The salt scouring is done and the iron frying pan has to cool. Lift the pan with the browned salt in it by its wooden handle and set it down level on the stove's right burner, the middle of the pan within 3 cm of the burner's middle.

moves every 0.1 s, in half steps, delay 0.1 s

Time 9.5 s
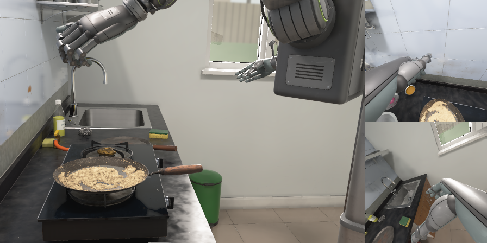C514 R573551714416553492495507600114t518487647i525624648m505625649r485625645l467623622e698521656 L440522481468588536578502563000t576386595i528404625m505400632r484406626l462418608e494416422

L507530484532472489500
L509532483534470488500
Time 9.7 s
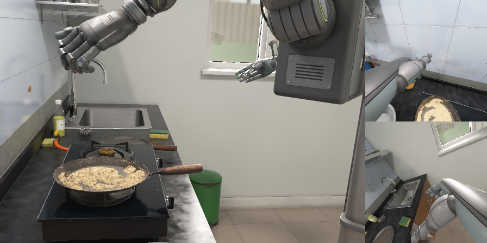C514 R573551714416553492495507600114t518487647i525624648m505625649r485625645l467623622e698521656 L441524480468585542573494568000t576386595i528404625m505400632r484406626l462418608e493419418

L511534481534468485500
L511536481536466484500
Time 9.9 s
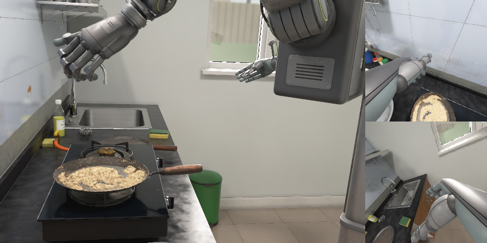C514 R573551714416553492495507600114t518487647i525624648m505625649r485625645l467623622e698521656 L441527479467581548566484573000t576386595i528404625m505400632r484406626l462418608e492423414

L511538481536464484500
L513540482537462483500
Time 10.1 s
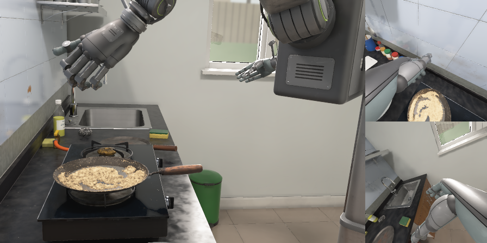C514 R573551714416553492495507600114t518487647i525624648m505625649r485625645l467623622e698521656 L442530478465577553557473577000t576386595i528404625m505400632r484406626l462418608e491428409

L515540483539460482500
L517542483539458482500
